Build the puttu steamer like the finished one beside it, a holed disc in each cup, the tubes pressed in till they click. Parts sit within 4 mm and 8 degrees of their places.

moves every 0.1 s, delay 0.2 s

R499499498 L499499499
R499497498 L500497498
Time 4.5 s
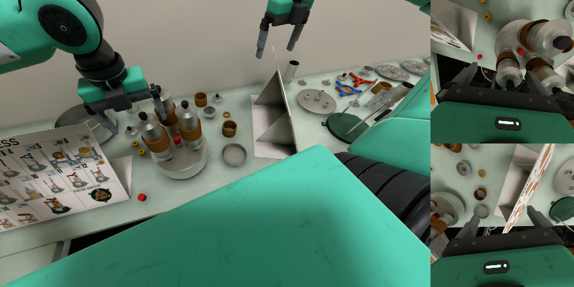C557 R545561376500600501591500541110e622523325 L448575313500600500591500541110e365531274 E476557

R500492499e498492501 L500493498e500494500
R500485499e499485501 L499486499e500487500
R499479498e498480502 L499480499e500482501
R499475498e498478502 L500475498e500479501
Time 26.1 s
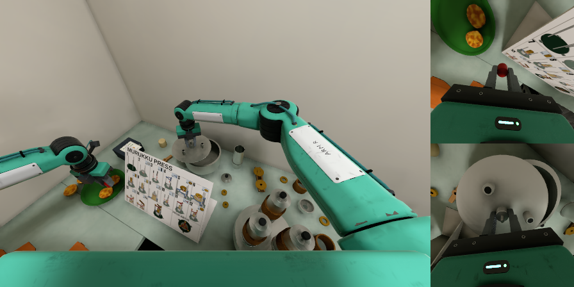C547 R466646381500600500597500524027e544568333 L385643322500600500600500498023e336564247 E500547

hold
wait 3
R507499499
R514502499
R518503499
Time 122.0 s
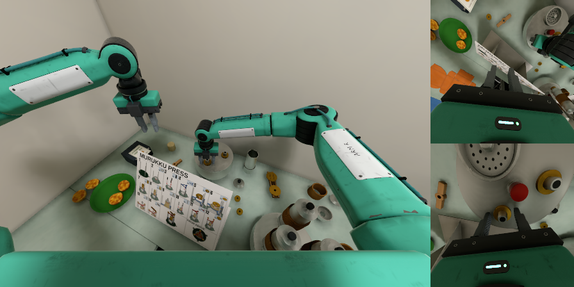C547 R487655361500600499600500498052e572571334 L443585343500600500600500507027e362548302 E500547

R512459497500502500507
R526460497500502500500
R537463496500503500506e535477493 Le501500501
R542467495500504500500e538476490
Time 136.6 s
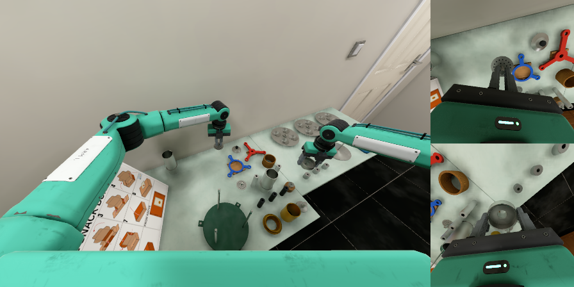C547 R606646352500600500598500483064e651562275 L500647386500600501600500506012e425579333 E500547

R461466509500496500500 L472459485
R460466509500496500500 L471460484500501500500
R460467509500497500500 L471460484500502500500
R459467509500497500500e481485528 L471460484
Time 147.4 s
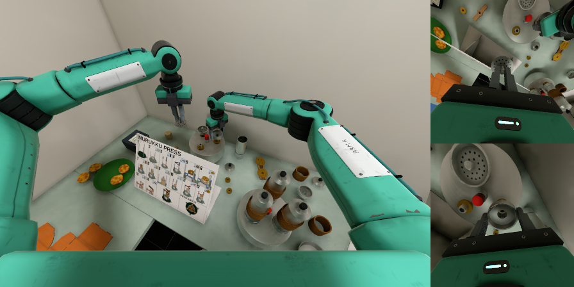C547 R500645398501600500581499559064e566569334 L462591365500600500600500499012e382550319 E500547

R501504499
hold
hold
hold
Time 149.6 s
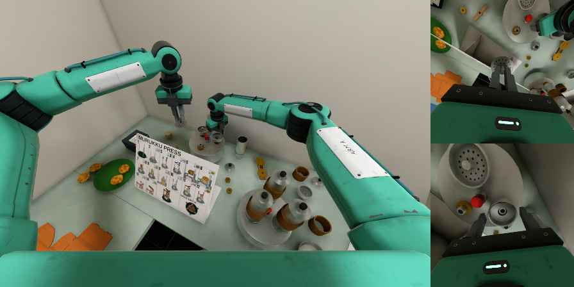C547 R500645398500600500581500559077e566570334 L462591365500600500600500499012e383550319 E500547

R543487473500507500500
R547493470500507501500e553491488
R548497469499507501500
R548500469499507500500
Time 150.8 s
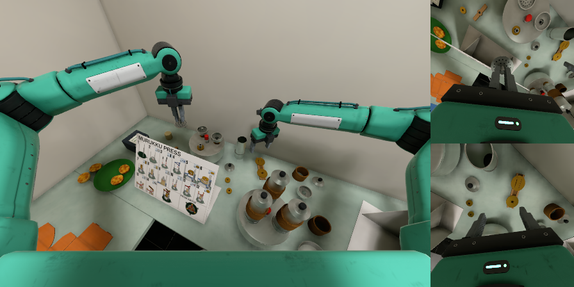C547 R553636364500600501594500533079e626559310 L462592365500600500600500499012e382550319 E500547

R545500470500508499500e532500459
R545500470500507500500e529502457
R546502470500507500500e526503455
R545505470500507500500e523505454
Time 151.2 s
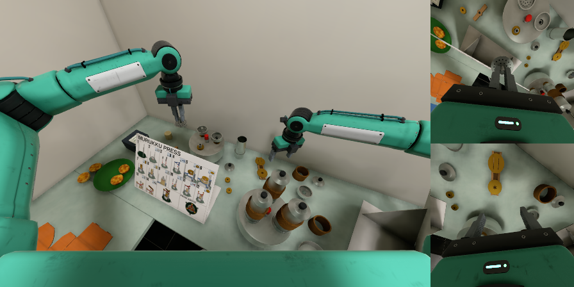C547 R577637349500600500598500520080e646559286 L462592365500600500600500499012e382550319 E500547

R543510471499507500500e519506455
R541518472499507500500e515505460
R536528476500507499500
R528538481500507499500
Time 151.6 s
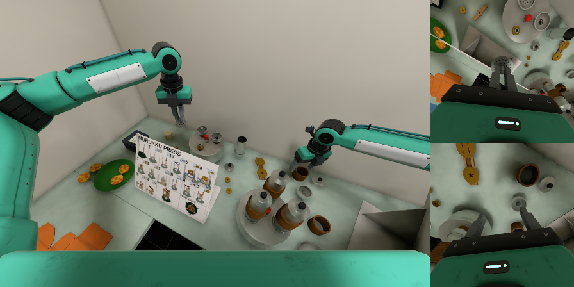C547 R594640338499600500599501511080e653561270 L462591365500600500600500499012e382550320 E500547

R518544487500506500500
R509546494500505500500
R502539498500503499500
R499526499
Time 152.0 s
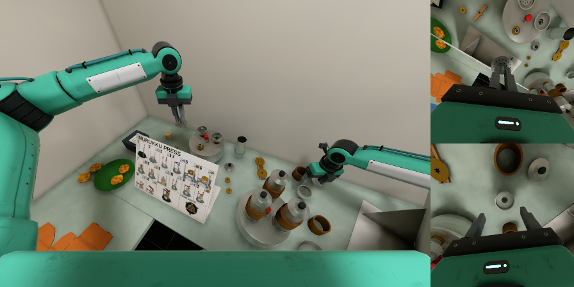C547 R607656330499600500600501501080e656564260 L462591366500600500600500499012e382550320 E500547

R499513498
R499504498
hold
hold
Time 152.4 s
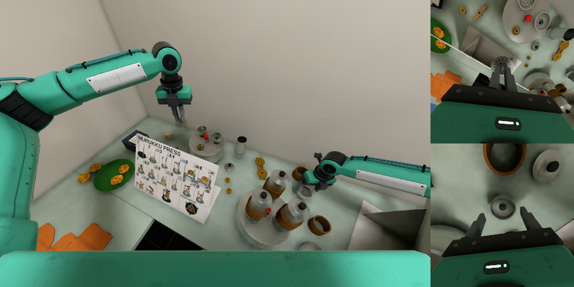C547 R608669329500600500600500498080e655567264 L462592365500600500600500499012e382550319 E500547

hold
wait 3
R498498500
hold
R498499499
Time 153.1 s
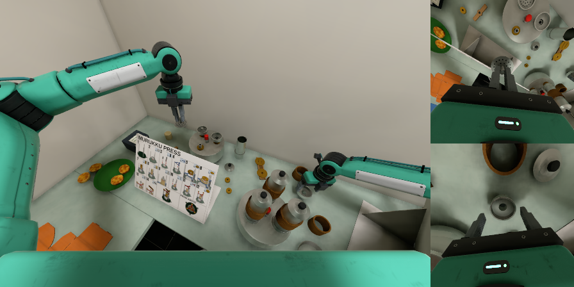C547 R608670330500600500600500498080e655567264 L462591365500600500600500499012e382550320 E500547

hold
hold
R500503499
R501508500
R501513500e497501510
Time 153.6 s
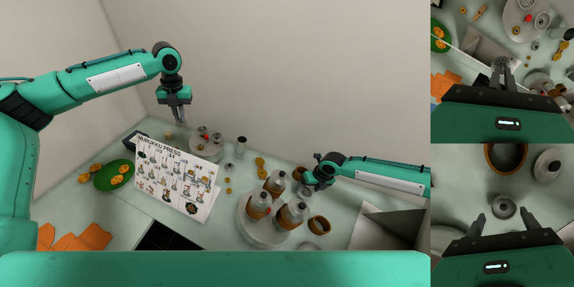C547 R608670330500600500600500498080e655568264 L462591365500600500600500499012e382550320 E500547

R500517499
R500514499
R500510499
R499504499
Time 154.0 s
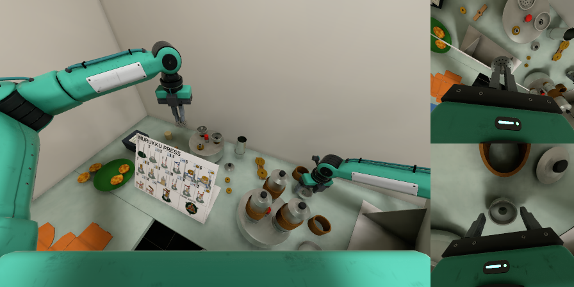C547 R608675330500600500600500498080e654568267 L462591365500600500600500499012e382550320 E500547

hold
R499499499
hold
R500499499500500500460
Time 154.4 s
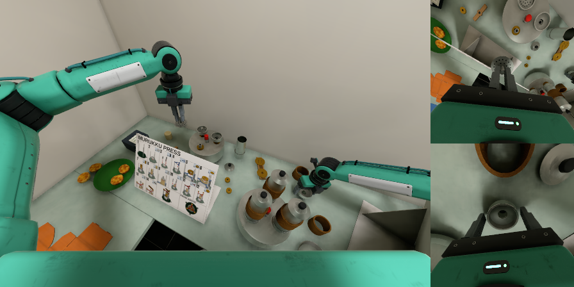C547 R608678330500600500600500498080e654569269 L462591365500600500600500499012e382550320 E500547

R500499499500500500460
R499499499500500500460
R499499499500500500490
R499498499500500500490 L499500499
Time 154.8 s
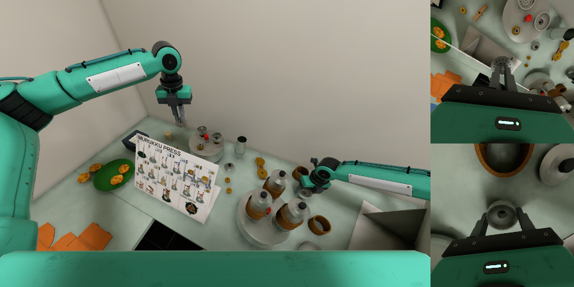C547 R608678330500600500600500498063e654569269 L462591365500600500600500499012e382550320 E500547

R499494499500500500490 L502503502
R499489500 L506508505
R499481500 L512516511
R499473499 L518523517
R499466499 L523528520
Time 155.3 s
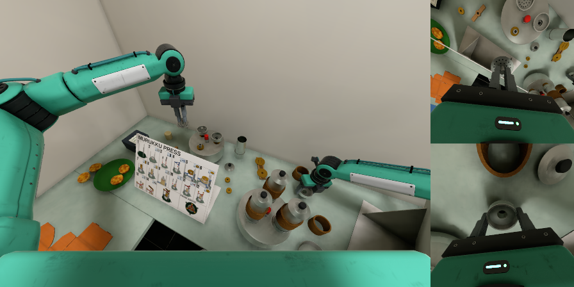C547 R608675330500600500600500498063e654569268 L464594367500600500600500499012e384551321 E500547

R499462499 L525530521
R499464499 L526532522
R498471500 L526532523e534515514
R492479505 L526532523501501500500e534514511
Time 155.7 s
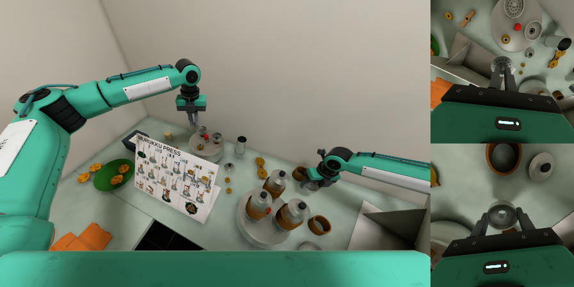C547 R608659330500600500600500498063e656565260 L476609378500600499600500499012e398558328 E500547

R485485511 L526532523e538514511
R478488517e492497528 L526532524
R473489521 L525531523
R473492520 L523529521
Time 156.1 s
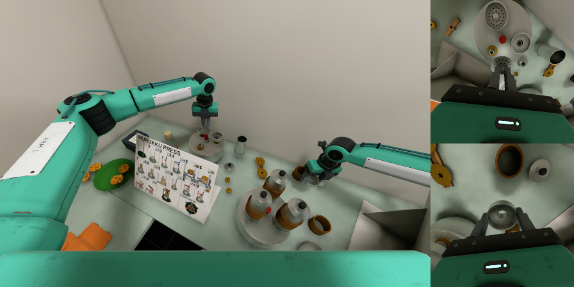C547 R602651335500600500600500498063e655563265 L488624389499600499600501498012e414564333 E500547

R476494516501499500500 L520526518
R483495511 L515517512
R490496506 L509510506
R495497502 L503503503
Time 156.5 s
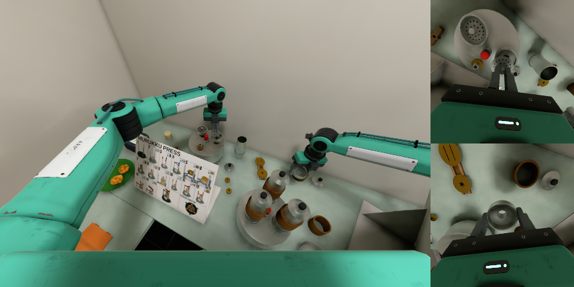C547 R593649342500600500600500499063e651563276 L497636397499600499600501498012e429571334 E500547

R498498500
L498499499
hold
hold
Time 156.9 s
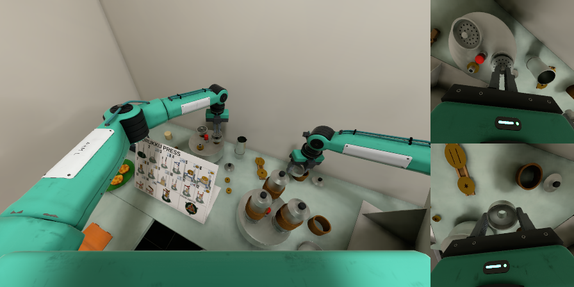C547 R592649343500600500600500499063e650563277 L498637398500600500600500498012e431572334 E500547

hold
L498498499
hold
L498498499
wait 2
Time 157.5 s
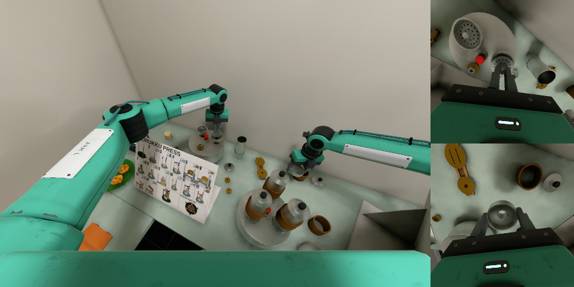C547 R592649343500600500600500499063e650563277 L498637399500600500600500498012e431572334 E500547

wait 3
L499505498500501499500
L499510498
L498509499
L498506499
L499504498
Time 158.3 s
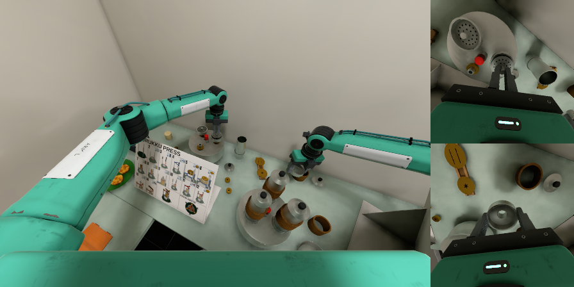C547 R592649343500600500600500499063e650563277 L498639398500600500600500497012e431573334 E500547

L499503498
L499504498
L499506499
hold
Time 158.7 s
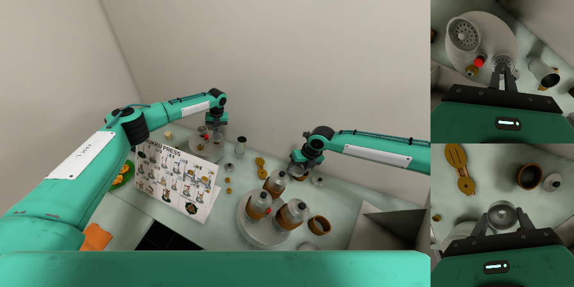C547 R592649343500600500600500499063e650563277 L498642398500600500600500497012e431575334 E500547

hold
hold
L499501498
L499504499
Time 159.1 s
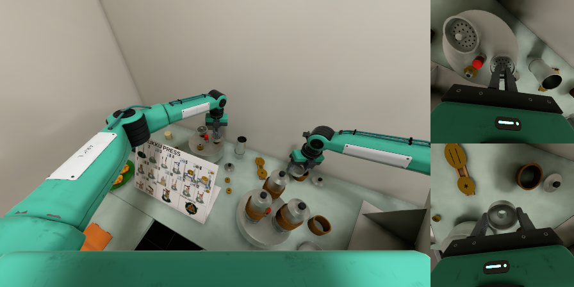C547 R592649343500600500600500499063e650563277 L498643398500600500600500497012e431576334 E500547

L499505499
L499504499
L499502499
hold
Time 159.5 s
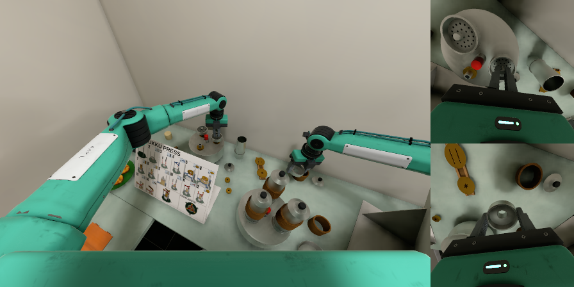C547 R592649343500600500600500499063e650563277 L498645398500600500600500497012e431576334 E500547

hold
L499502499500500500513
hold
hold
hold
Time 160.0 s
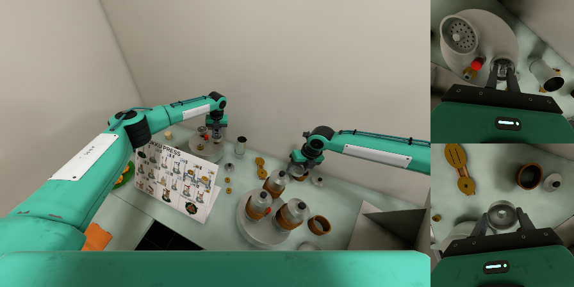C547 R592649343500600500600500499063e650563277 L498646399500600500600500497025e432577334 E500547

L499494498
L499488498
R499495499 L498479496500499500504
R498488500 L495468492500497500500e489483501
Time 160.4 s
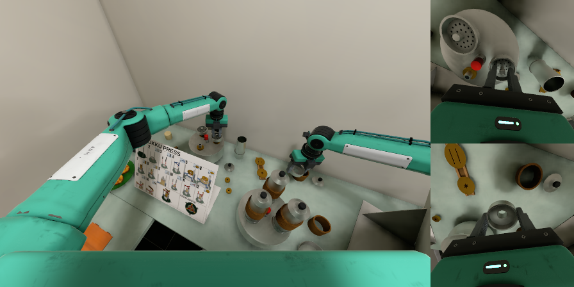C547 R592649343500600500600500499063e650563277 L498644398500600500600500497025e431576334 E500547

R491479502 L491463483500495500508e478479500
R480471505 L485463471500494500500
R468470510 L481466463500493500508
R459477514 L479470461500493500500
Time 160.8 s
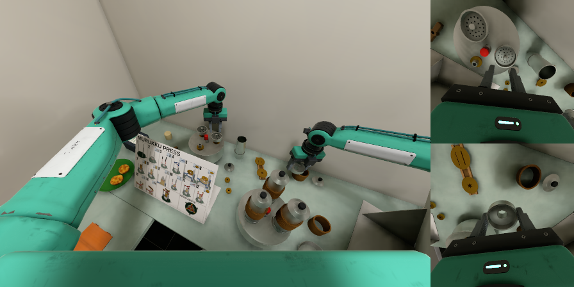C547 R587641345500600501600500499063e649561279 L494629391500600500600500504036e420568334 E500547

R453485517e473491543 L479473459499493500508e464486492
R451491518e471492543 L480474458499493500500
R450495518e468497542 L479474457499493500507
R450497517e463500542 L479474457499493500500
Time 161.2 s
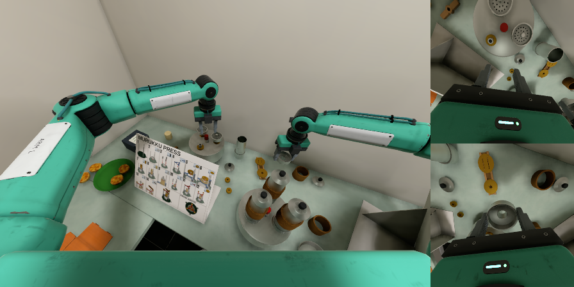C547 R571634351500600500600500499063e643558291 L487618376500600501599500513052e407563331 E500547

R449498517500501500500e461500540 L479474457499493500508
R449498517e461501536 L479474457500492500500
R450498518e458502534 L479475457499492500505
R450498518e457504531 L479475457499493500500
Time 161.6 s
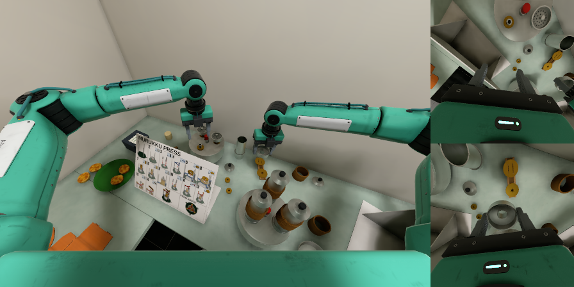C547 R549634359500600500600500498063e627557309 L479607358500600501597500524067e393557326 E500547

R450498517e456504528 L479475457499493500500
R451498517e455503525 L479477455499493500500
R450497518e452502523 L480481456499493500500
R450498518e452505520 L481489459499494500500
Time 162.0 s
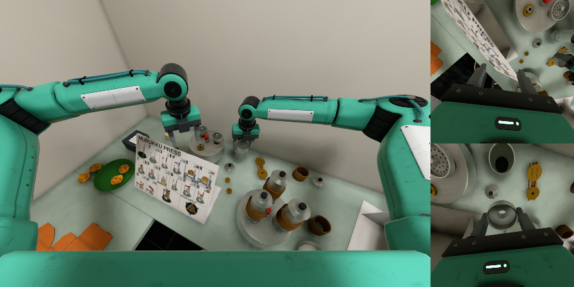C547 R524633369500600499600500498063e604558325 L469595336500600501593499536072e378550317 E500547

R451498518e451507517 L485498468499495500500
R451499518e448507515 L492506482500496500500
R451501518e446506512 L498508492
R452502518e446508508
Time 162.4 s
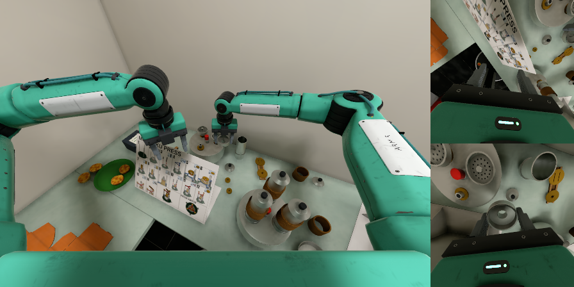C547 R505633376500600499600500498063e588560332 L462593324501600501590499543072e372549312 E500547

R455507516e446511505
R459512515e449515501
R469514511e458515499
R484514505e476513498
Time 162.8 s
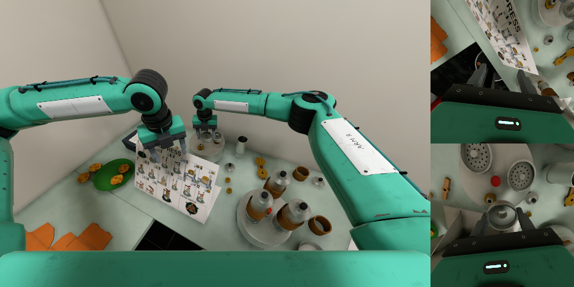C547 R483635384500600499600500498063e564562335 L462595323500600500590499544072e371550311 E500547

R496510502e488508499
R502504500
hold
hold
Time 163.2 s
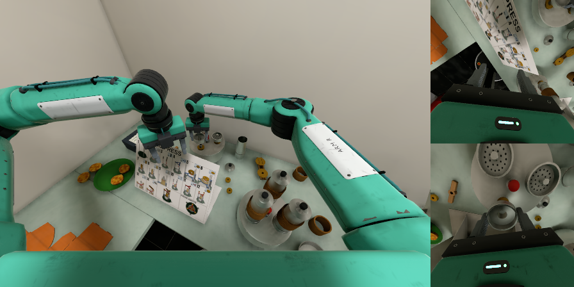C547 R476641386500600500600500498063e552567335 L462595323500600500590499544072e371550311 E500547

hold
hold
hold
R503499499 L503499499
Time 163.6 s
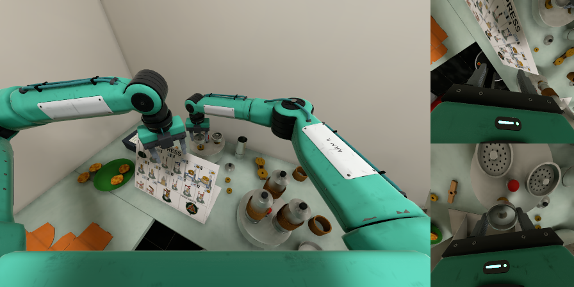C547 R476641386500600500600500498063e552567335 L462595323501600500590499544072e371550311 E500547

L504500499
R502499498
hold
hold
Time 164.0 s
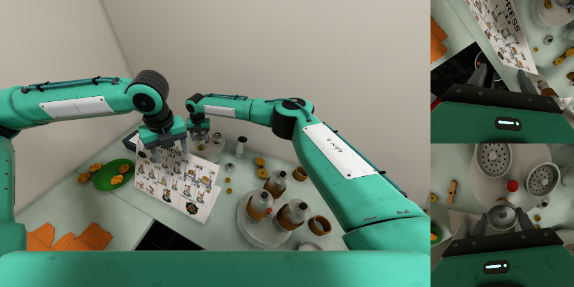C547 R477641386500600500600500498063e553567335 L463595323500600500590499544072e372550311 E500547

hold
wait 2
R501504499
R501509499
R501508498
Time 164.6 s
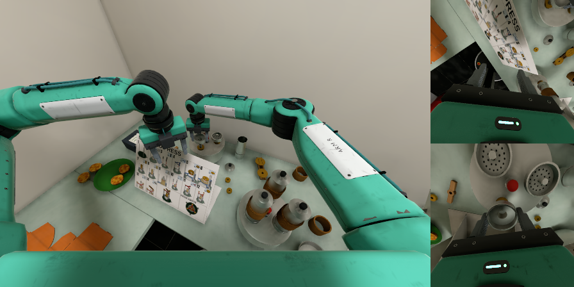C547 R477642386500600500600500498063e553568335 L463595323501600500590499544072e372550311 E500547

R500504499
R501503499
R501504499
R501504499
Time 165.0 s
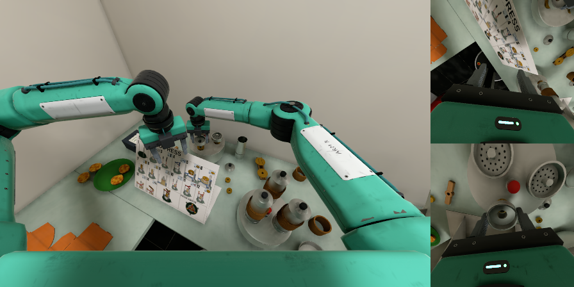C547 R477645386500600500600500498063e552570334 L463595323501600500590499544072e372550311 E500547

R501504499
R501502498
R501500498
hold
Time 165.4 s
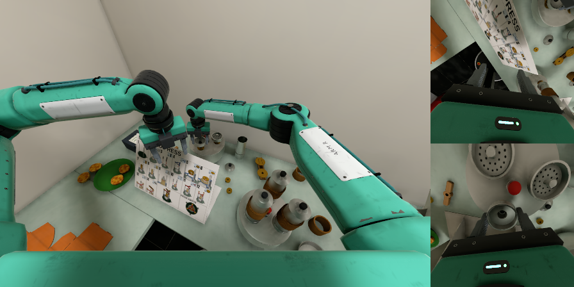C547 R477647386500600500600500498063e552571334 L463595323501600500590499544072e372550311 E500547

hold
R501501499
R501504499
R501505499
R501504499
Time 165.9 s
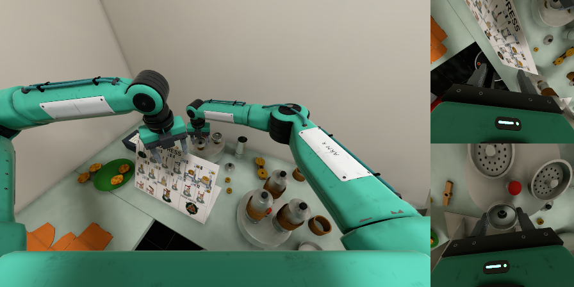C547 R477649386500600500600500498063e552572334 L463595323501600500590499544072e372550311 E500547

R501502498
R501500498
hold
L501499499
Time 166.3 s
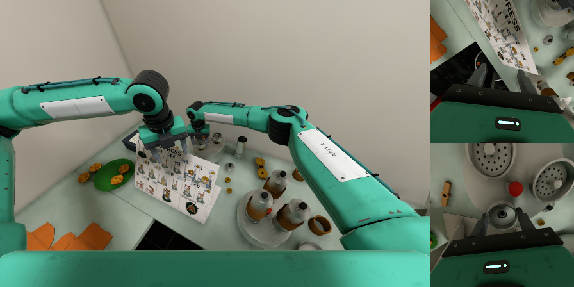C547 R477650386500600500600500498063e551573334 L463595323501600500590499544072e372550311 E500547

R501500499500500500514
hold
hold
hold
R501498499
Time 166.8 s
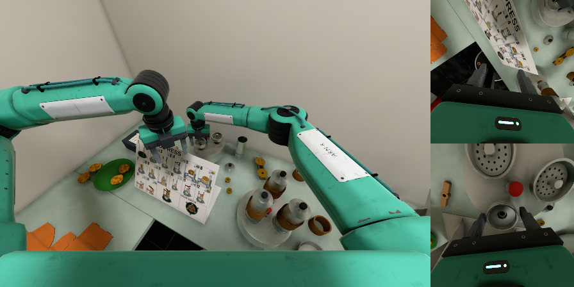C547 R477650386500600500600500498077e551573334 L463595323501600500590499544072e372550311 E500547

R501493499
R501485499
R502474498500500500497
R505465497500500500487e507480502
R516463493e521477502
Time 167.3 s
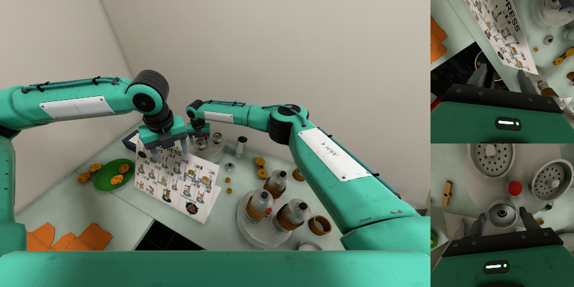C547 R477647386500600500600500498077e552572334 L463595323501600500590499544072e372550311 E500547

R529465489500500500489e535478501
R537469486e542481499 Le499500500
R541471485500499500488e545483496
R542475483e544486494
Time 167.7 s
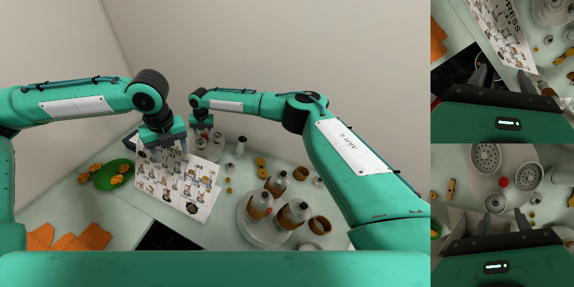C547 R485631383500600500600500498053e567559335 L463595323501600500590499544072e372550311 E500547

R542475483499500500489e544485491
R543476483499500500500e543487489
R544477483499499500497e544489486
R544478483e542489484
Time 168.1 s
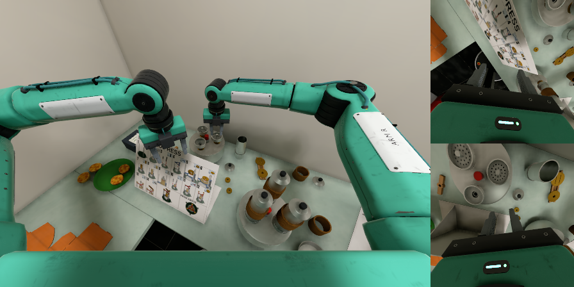C547 R501621377500600501600500499030e582554332 L463595323501600500590499544072e371550311 E500547

R543478483e538488483
R540480484
R536481486
R526486490500499500500
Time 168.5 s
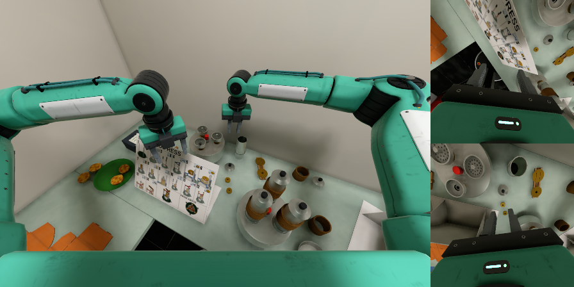C547 R522610369500600500600500499027e606547323 L463595323501600500590499544072e371550311 E500547

R515491494
R507496497
hold
hold
